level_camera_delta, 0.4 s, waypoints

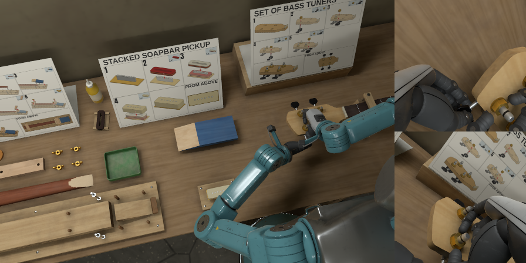R 377 1122 449, 0 100 2, -1 -2 100, 16, tips 16 25 107, 20 67 108, 6 44 63. L 382 1141 402, 92 7 37, 9 -100 -4, 0, tips 16 -39 124, 24 -55 125, 6 -54 125. Base. Camera 1273, 0 93 36, 100 0 0

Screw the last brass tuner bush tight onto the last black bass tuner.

R497500501499411500500t500501500i500502501m500500502 L500500500500500500501t500487496i497510496m500505498 B500500500
